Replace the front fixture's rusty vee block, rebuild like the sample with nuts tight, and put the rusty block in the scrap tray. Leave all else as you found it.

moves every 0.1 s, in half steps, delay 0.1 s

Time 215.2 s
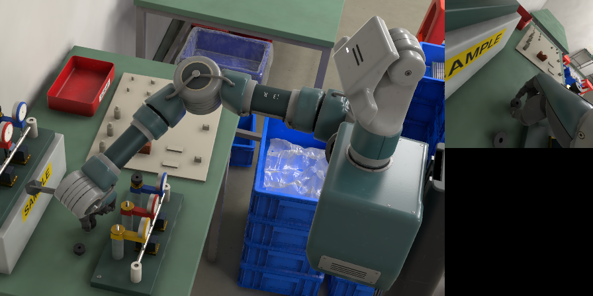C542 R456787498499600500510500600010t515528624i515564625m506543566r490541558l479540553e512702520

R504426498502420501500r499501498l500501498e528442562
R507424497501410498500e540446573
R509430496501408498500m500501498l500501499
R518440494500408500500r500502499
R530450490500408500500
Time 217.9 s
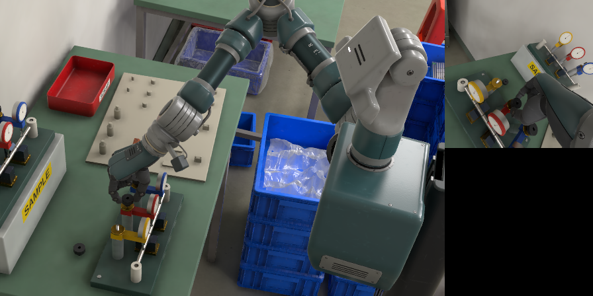C542 R477765494499600500403499476011t516528624i515564625m506544562r490543556l478542551e547682561

R500502500501518498500
R501504498500544500500
R503504499500580500500e457508471
R503504499501604498500
R503504499501610498500
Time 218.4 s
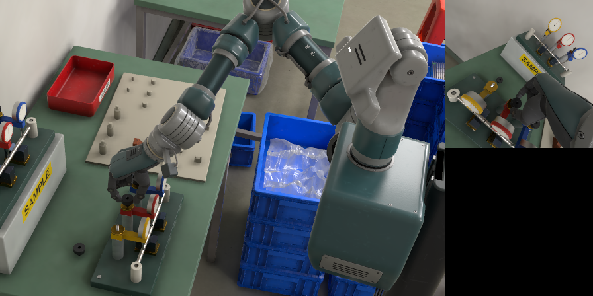C542 R477765494500600499402500519011t516528624i515564625m506544562r490543556l478542551e538684555

R504504500500612500500
R504504500503612499500e431514425
R504504500503612499500
R505504499501612498500e448516431
R507504497501612498500e457496429
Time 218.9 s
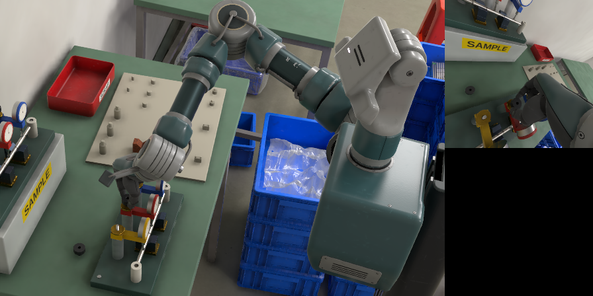C542 R477765494499600499466500594011t515528624i515563625m506544562r490543556l478542551e522687537

R507504497501614498500e465492434
R507504497501614498500
R505504496499612497500
R505504496499612497500
R505504496500612500500e496528500
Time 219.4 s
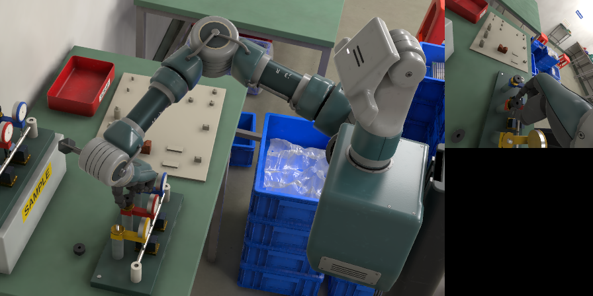C542 R477765494500600500564500577011t515528624i515563625m506544562r490543556l478542551e516691527

R505504496500612500500
R503504495498612499500
R503504495498612499500
R503504495498612499500
R501504494498612499500
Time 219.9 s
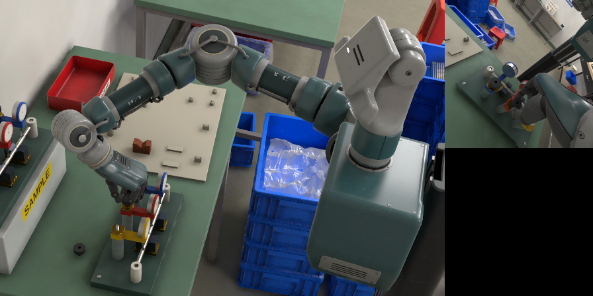C542 R477765494499600500599501484011t515528624i515563625m506544562r490543556l478542551e520696536

R500504496500612500500
R500504496500612500500
R499504497497612501500
R499504497497612501500i502489497m500501500
R498504499499612502500
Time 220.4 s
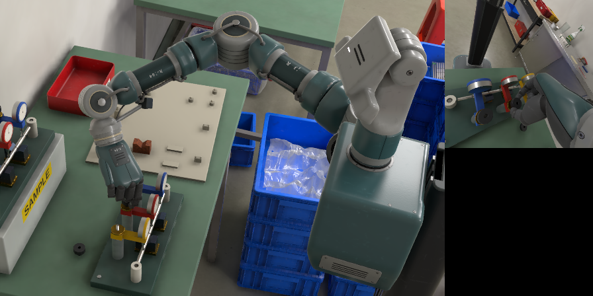C542 R477765494500600501537501407011t515528624i515563625m506544562r490543556l478542551e535696554

R498502499499608502500
R498502499497602501500
R499502497497586501500e533436508
R499502497497550501500
R499502497499518502500
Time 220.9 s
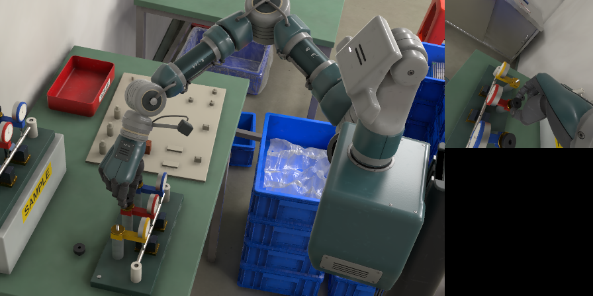C542 R477765494500600500452500412011t515528624i516564625m506545562r490543556l478542551e546683561

hold
hold
R501502498500490500500t500509498i500492498
R504500498502476501500t500503499i500498499
R503502499503448499500t500499500i500501500
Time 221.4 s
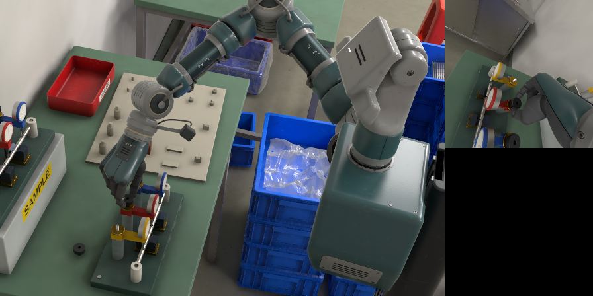C542 R477765494500600500453500412012t516528624i516564625m506545562r490543556l478542551e546685561

R501502498501418498500t500498500i501501500
R502502497500402500500i501501500
R505500496500396500500t500497500i501501500
R505498496500392500500
R502498497500392500500
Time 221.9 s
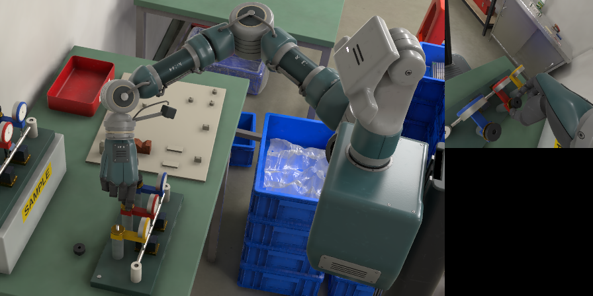C542 R477765494500600500532500405016t516525624i517567626m506545562r490543556l478542551e533697552

R502498497501392498500t499500500i499501500m500499504r500498504l500499503
R504500498503392499500m500498507r500499503
R503500499502392501500i499501500m500498507r500498507l501498506e449492427
R503500499502392501500i499501500m500500506r500499504l500499503
R501498498504392500500m500500505r500500503l500500503
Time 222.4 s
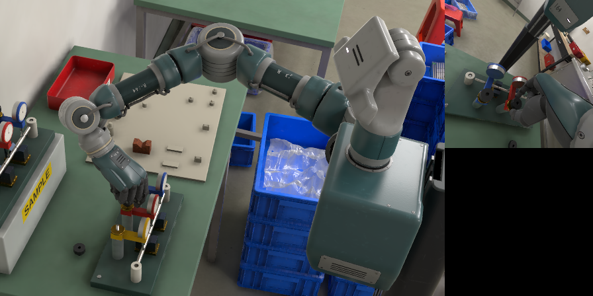C542 R478765494500600499597500477016t515525624i516568626m506543570r490541561l478540556e519697534

R501498498504392500500m500500502r500500502l500500502
R501498498502394501500m500500502r500500502
R500498500502394501500r500500502
R500498500502392501500r500500502l501500501
R501498498502392501500r500499501
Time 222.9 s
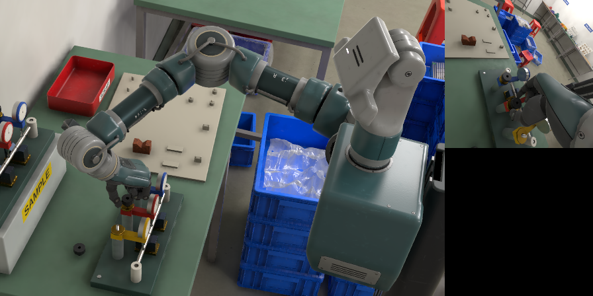C542 R477765494500600500572500570016t515525624i515569626m507543574r490541565l478540558e516692528

R500500496500394500500r500499501e512466512
R501500498500394500500l500499501
R501498498502394501500
R502498497502394501500
R500498496500394500500
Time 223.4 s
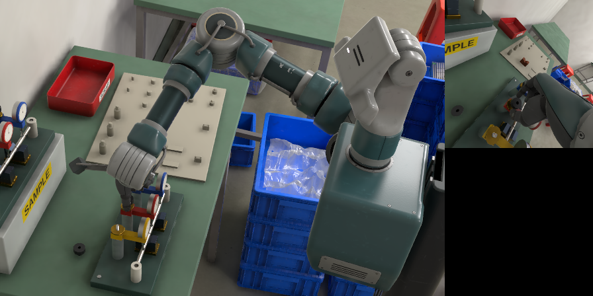C542 R477765494500600500479500598016t515525624i515569626m507543574r490540566l479539560e522683536

R500498496500394500500e549476558
R501500498500394500500
R501498498500394500500
R501498498500394500500e571496569
R500498496499396502500
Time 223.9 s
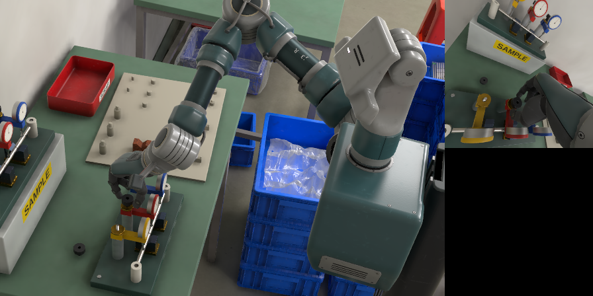C542 R477765494501600500406501535016t515525624i515569626m507543574r490540566l478539560e538679553

R499498497499430502500
R498500499499472502500
hold
hold
Rt500502500i500498500
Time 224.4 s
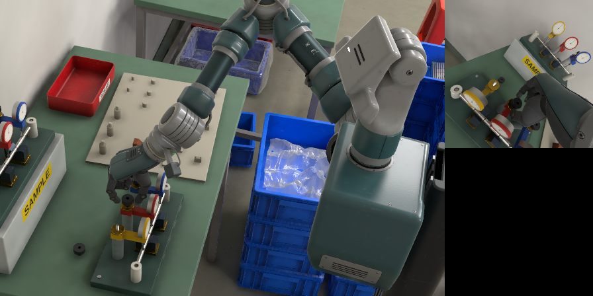C542 R477765494500600500400500493016t515525624i515569626m507543574r490540566l478539560e544679557

R503498499500504500500t500505500i500494500
R501498498500506500500
R499498497500506500500t500504500i500494500
R501500498500506500500t500503499i500496499
R502500497500510500500t501509498i501492498m500500498r500500498l500501498
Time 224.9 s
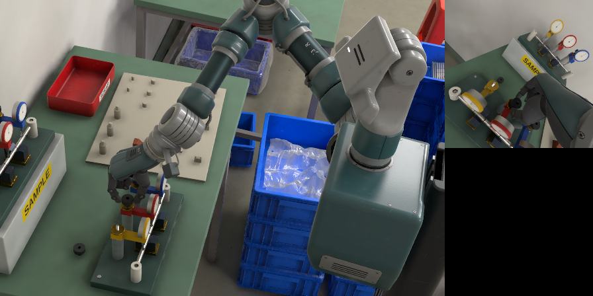C542 R477765494500600500400500497012t515527625i515565626m507543574r490540566l478539560e543679557

R502500497500516500500t501513496i502488496m500500497r500500497l501500497
R501500498500546500500i502487496m500500497r500500497l501501497e471498475
R501500498501582498500t502514497i502486496m500500497r500500497l501501497
R502500497501602498500m500500497r500500497
R501500498500606500500m500500497r500500497l500500498e434508432
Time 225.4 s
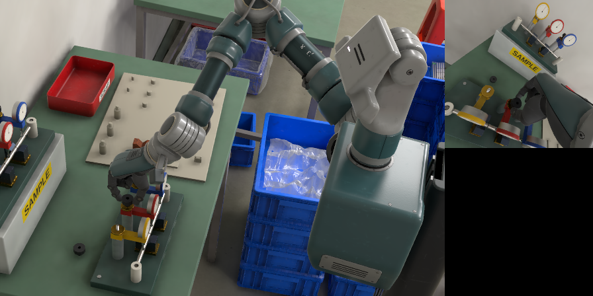C542 R477765494501600500409501541010t514528624i515564626m507543570r490540562l479540556e533680548

R501500498500608500500t502514496m500500497r500500497l500500498
R503500499501608498500
R503500499501608498500m500500497r500501497l500501498
R504500498501606498500
R504500498500606500500m500500497l500501498
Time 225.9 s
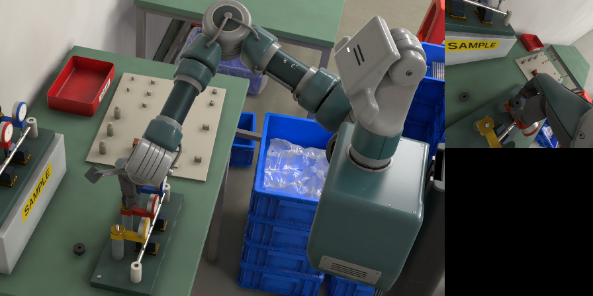C542 R477765494500600500486500599010t515528624i515564626m507544566r490541558l479541553e520686533

R504500498500606500500m500501498r499501499e476530467
R504500498501606498500e482514468
R502500497500606500500e487510476
R502500497500606500500r500502499
R504500498500606500500
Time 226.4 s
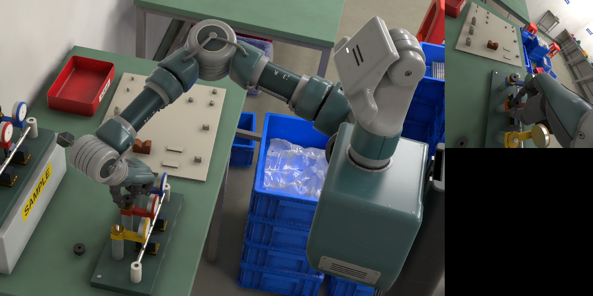C542 R477765494500600500576500565011t515528624i515564626m507545563r490542556l478542551e516691527

R504500498500606500500
R502500497500606500500e515518533
R502500497499606502500
R502500497499606502500
R501500498500606500500
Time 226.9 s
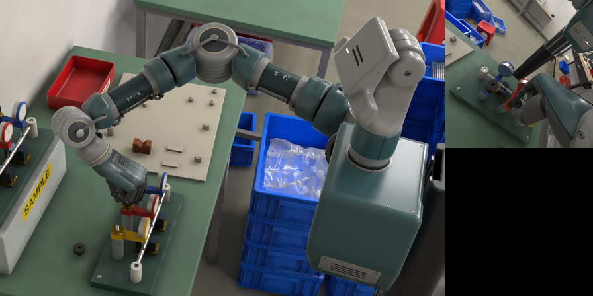C542 R477765494500600500596500471011t515528624i515564626m507545563r490543556l478542551e521696537

R501500498500606500500
R501500498500608500500
R501500498499608502500
R501500498499606502500
R499500497499604502500
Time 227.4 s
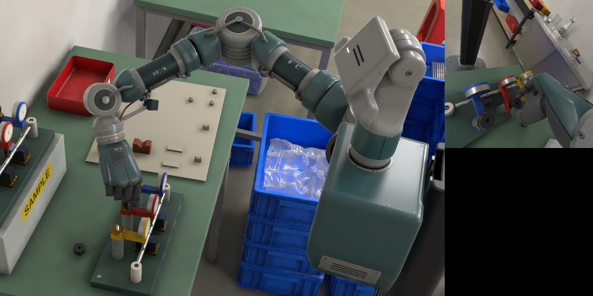C542 R477765494501600500527500404011t514528624i515564626m507545563r490543556l478542551e537694556

R499500497501602503500
R499500497502596501500
R501498498499572502500
R501498498499534502500
hold
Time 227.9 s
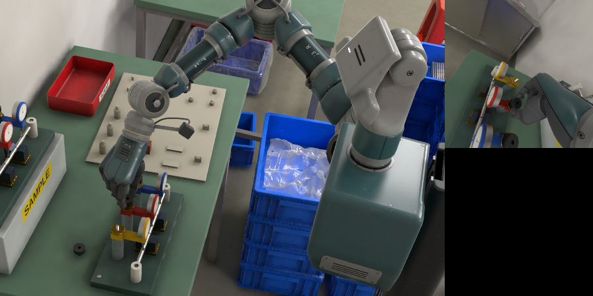C542 R477765494500600500449500414011t515528624i515564626m507545563r490543556l478542551e546681560

R501498498500500500500
hold
R502500497500496500500t501507498i501493498
R502500497500486500500t499500500i500499500
R501500498502462501500t500499500i500501500
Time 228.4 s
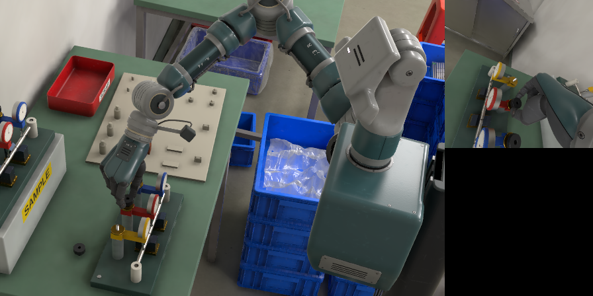C542 R477765494500600500450500413011t515528624i515564626m507545563r490543556l478542551e546683561

R501500498503428499500t500499500i500501500
R502500497501404498500t500498500i500502500
R502500497500396500500t500497500i500502500
R504500498500394500500i500503500
R505500496500392500500m500499503r500499502l500499501e427518432
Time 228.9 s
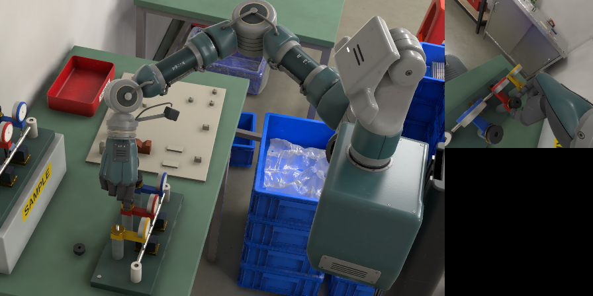C542 R477765494500600500524500403016t515525624i515568626m507545563r490543556l478542551e534696554

R503500495500392500500i500501499m500500506r500496503l501497503
R502498497503392499500m500499507r500499505l501498505
R503500499504392500500m499500506r500499503
R503500499502392501500m499500505r500500502l500500502
R503500499502392501500i500499500m500500502r500501504l500500502
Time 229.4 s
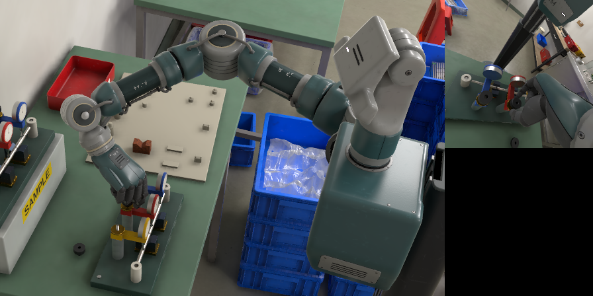C542 R477765494500600499595500469017t515524624i515570625m506543571r490541561l479539556e519698535

R502498501503392502500m500500502r500501504e473480448
R502498501503392502500l500500502
R500498500503392502500r500499501l500500502
R500498500502394501500r500499501
R501498498502394501500
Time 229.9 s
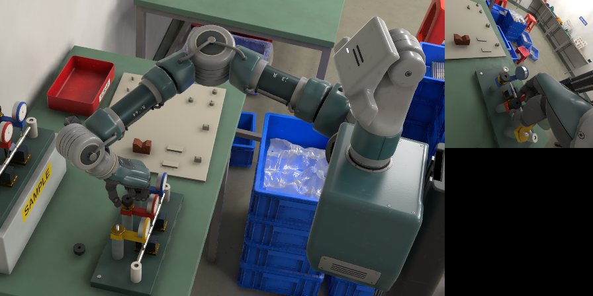C542 R477765494500600499577501564017t515524624i515569625m506543574r490541565l478539559e516692528

R501500498502394501500
R500498496502392501500r500500501e516464517
R500498496501394498500
R501498498500394500500
R501500498500394500500
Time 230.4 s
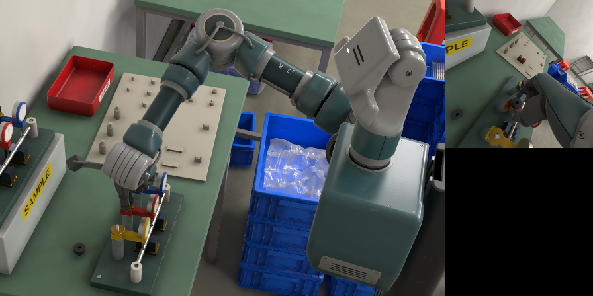C542 R477765494501600500488500599017t515524624i515569625m506543574r490540566l478539559e521683534

R501498498502394501500e546472556
R500500496502394501500
R500498496500394500500
R501498498500394500500
R501498498499394502500e571496564
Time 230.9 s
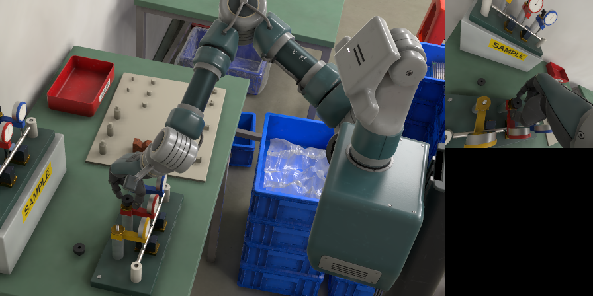C542 R477765494501600501410501543017t515524624i515569625m506543574r490541566l478539559e536679551

R501498498499414502500
R499498497499456502500
hold
hold
hold
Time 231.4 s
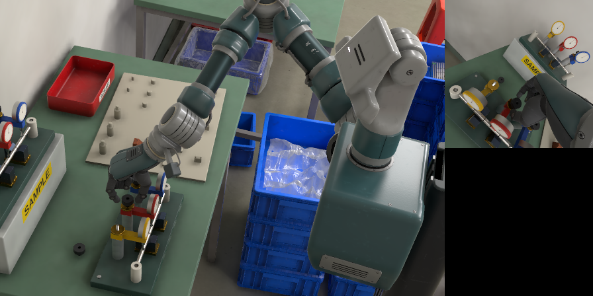C542 R477765494500600500400500494017t515524624i515569625m506543574r490541566l478539559e543678557

Rt500505500i500496500
R502500497498502499500e501510505
R502500497498504499500t500505500i500495500e502518508
R501500498500506500500t500499500i500495500e500520507
R501500498502508501500t500501500i500499500e498516503
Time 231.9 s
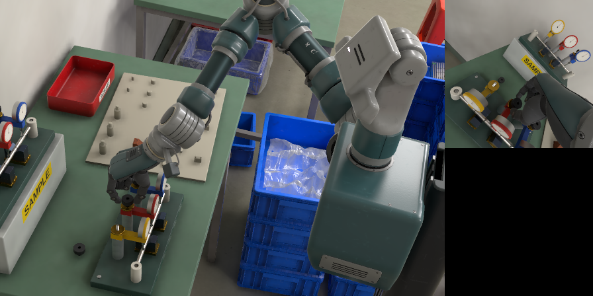C542 R477765494500600499400500496012t515527625i515566626m506543574r490541566l478539559e543681558

R501500498500512500500t501507498i501495498r500500499
R501500498500532500500t501512497i501491497m500500497r500500497l501501498
R501500498501570498500t502514496i502488496
R501500498501596498500m500500497r500500497l501501497e436504444
R501500498500606500500m500500497r500500497
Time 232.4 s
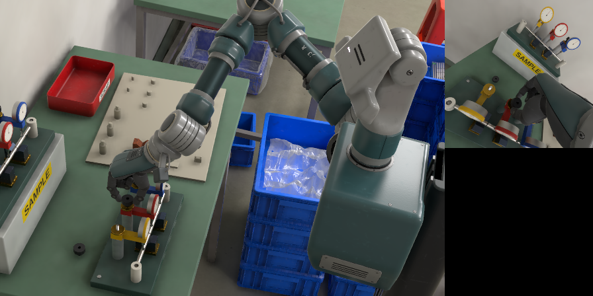C542 R477765494501600499406501534010t515529624i516564625m506543571r490541564l479540557e535682551

R501500498500608500500i501489497m500500497r500500497l500500498
R501500498501608498500m500500497r500500497l500500498e439506423
R501500498501606498500
R502500497501606498500m500500497r500501497l500501498e458518442
R504500498501606498500e465516446
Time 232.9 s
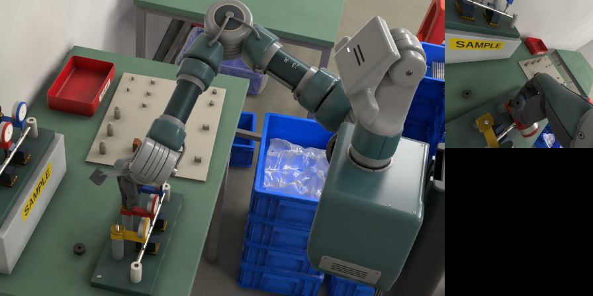C542 R477765494500600499478501598010t515529624i515565625m506544567r490541559l479540554e520686534

R504500498501606498500m500500497r500501498l500501498
R504500498500608500500
R504500498500608500500m500501498r499501498l500501498
R504500498501606498500
R504500498500604500500
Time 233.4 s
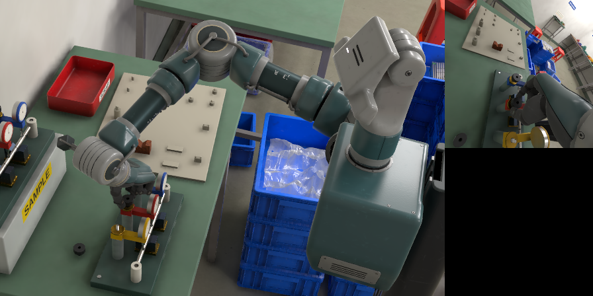C542 R477765494500600500571500571010t515529624i515564625m507544563r490542556l478542551e516693528

R504500498500606500500e505520515
R504500498500606500500
R502500497500606500500
R502500497500606500500
R502500497500606500500
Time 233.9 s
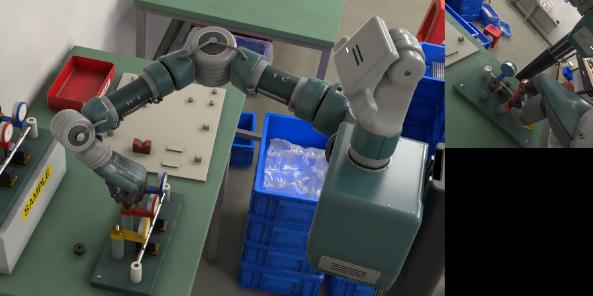C542 R477765494501600500598500479011t515528624i515564625m507545563r490542556l478542551e520698536

R502500497499606502500
R502500497499606502500
R502500497500606500500e562488568
R499500497500606500500
R499500497500608500500
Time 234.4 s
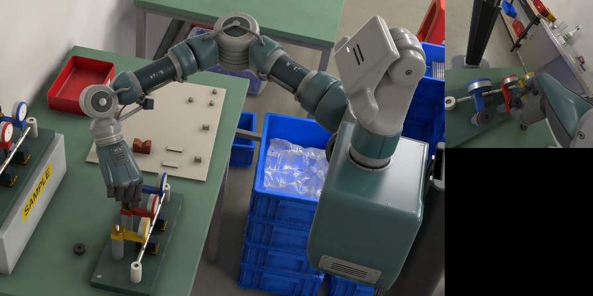C542 R477766494501600500535500406011t515528624i515564625m507545563r490542556l478542551e535696555

R499500497499604502500
R499498497499598502500
R499498497499586502500
R500498496499550502500
hold
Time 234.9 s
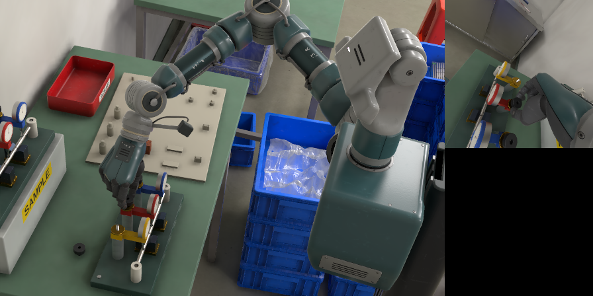C542 R477766494500600500451500413011t515529624i515564625m507545563r490542556l478542551e547684561

R499498497500502500500
hold
R500498496500498500500t500509498i501492498r500501500
R500498496500490500500t500503500i500498500r500501500
R499500497500476500500t500499500i500501500r500499500
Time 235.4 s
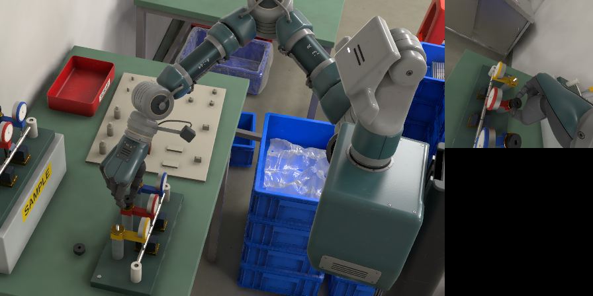C542 R477766494500600500450500413011t515528624i515564625m507545563r490543556l478542551e547685561

R501500498502444501500i500502500r500499500
R501500498502416501500t499499500i500502500
R502502497500400500500t499499500
R503500495500394500500
R505500496500394500500m500500501l500500501
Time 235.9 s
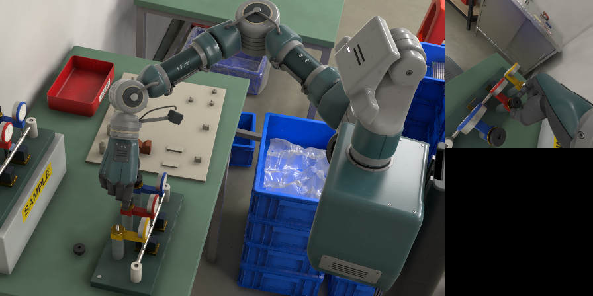C542 R477766494500600500515500401015t515526624i515567625m507545563r490542556l478542551e536697555

R504500498501394498500t500499500i500501500m500499505r500499502l500498503e432512431
R504500498503392499500
R503498499502392501500m500500502l501499502
R503500499502392501500m500500502r500500502l501499503
R503500499502392501500m500500502
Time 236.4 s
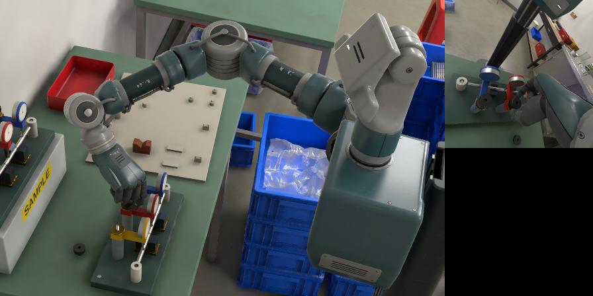C542 R477765494500600498591499459016t515525624i515568625m507544567r490541558l478540553e520699537

R501500498504392500500i500501500m500499503r500500502l501499504
R500498500503392502500m500499503r500500502l500500502e477476453
R500498500503392502500m500500502r500500502l500500502
R502498501503392502500m500500502r500500502l500500502
R501498498502394501500m500500502r500500502
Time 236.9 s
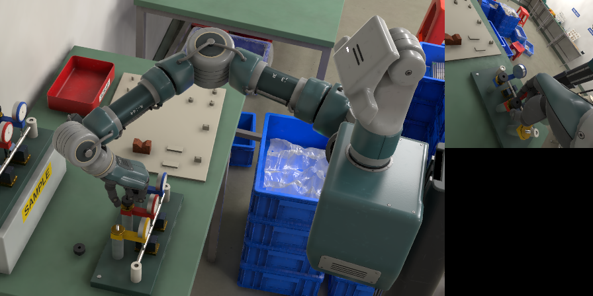C542 R477766494500600499583500556016t515525624i515569625m507543571r490541562l478539558e516693528

R501500498500394500500m500500502r500500502
R499500497500392500500r500500502
R499498497500392500500m500501502r500500502e518464520
R502498497502394501500r500500502
R502498497501394503500l501500501
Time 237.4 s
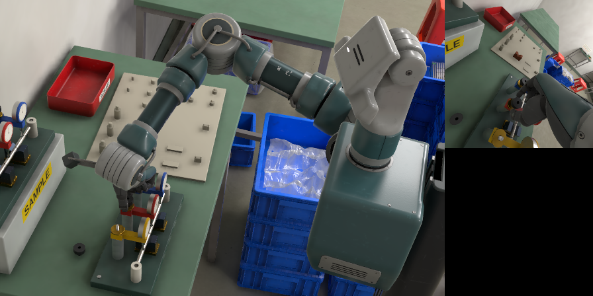C542 R477766494501600500497500600016t515525624i515569625m507543574r490541565l478539559e520685533

R501498498499394502500
R499498497500394500500
R500500496500394500500
R502500497500394500500e566490568
R501498498499394502500
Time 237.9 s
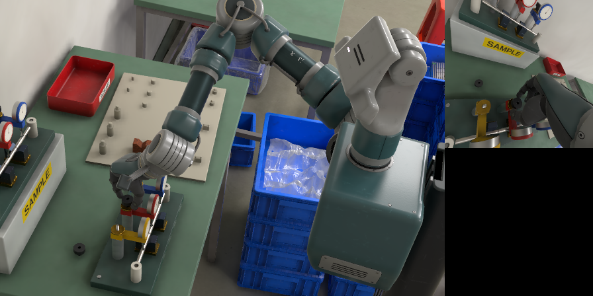C542 R477766494501600500414501551016t515525624i515569625m507543574r490541566l479539560e534680550

R501498498499400502500
R501498498499434502500
R498498499499476502500
hold
R499500497
